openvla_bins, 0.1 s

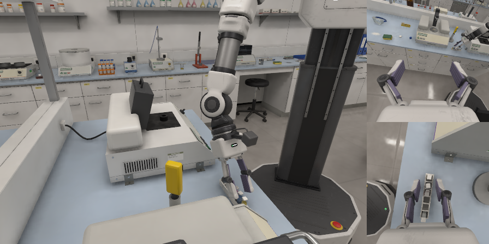R 141 166 527, 26 96 -9, -89 20 -41, 34. L 704 -74 207, -87 48 -6, -33 -50 80, 96. Camera 425, -1 -91 -42

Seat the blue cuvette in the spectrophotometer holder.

128 128 128 128 127 129 91 128 128 128 128 128 128 255
